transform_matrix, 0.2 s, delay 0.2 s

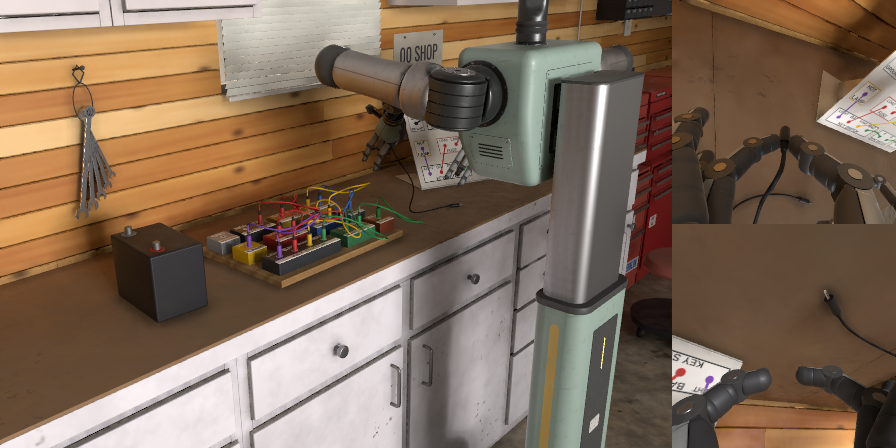R 507 -408 90, 44 22 -87, -46 89 -1, 20, tips 0 -20 128, 23 102 129, 0 18 130, -23 98 133. L 622 -211 192, 50 -46 -73, -17 -88 45, 5, tips 0 13 144, 23 -78 145, 0 -10 146, -23 -77 145. Base. Camera -688 1305 658, 67 -66 -33, -71 -71 -2
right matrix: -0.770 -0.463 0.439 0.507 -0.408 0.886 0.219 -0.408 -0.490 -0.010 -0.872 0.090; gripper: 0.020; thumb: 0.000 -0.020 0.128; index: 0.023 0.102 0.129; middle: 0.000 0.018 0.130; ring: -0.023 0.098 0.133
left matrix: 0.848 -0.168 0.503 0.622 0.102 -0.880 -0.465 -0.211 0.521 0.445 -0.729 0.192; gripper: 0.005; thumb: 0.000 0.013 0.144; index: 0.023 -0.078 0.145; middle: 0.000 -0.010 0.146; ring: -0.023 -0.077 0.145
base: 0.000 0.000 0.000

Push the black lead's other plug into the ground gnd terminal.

right matrix: -0.607 -0.793 0.049 0.481 -0.786 0.608 0.106 -0.382 -0.114 0.026 -0.993 0.065; thumb: 0.000 -0.020 0.129; index: 0.023 0.102 0.130; middle: 0.000 0.019 0.130; ring: -0.023 0.102 0.129
left matrix: 0.848 -0.168 0.503 0.622 0.101 -0.880 -0.465 -0.211 0.520 0.445 -0.729 0.192; gripper: 0.000; thumb: 0.000 -0.011 0.132; middle: 0.000 0.024 0.124
